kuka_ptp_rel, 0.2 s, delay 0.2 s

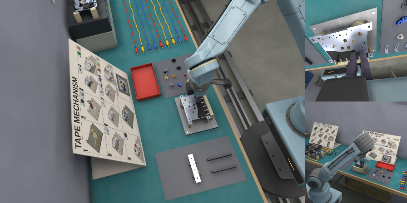R joints -110 -46 -105 120 -73 69 13, 458 -137 68, 1 0 -100, 2 -100 0, 9. Torso joints 379. Camera 622 276 791, 0 -52 -85, -97 19 -12

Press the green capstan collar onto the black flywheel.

PTP_REL {A1 0.02, A2 0.05, A3 0.04, A4 -0.03, A5 0.06, A6 0.04, A7 -0.06}
GRIP(6.7)
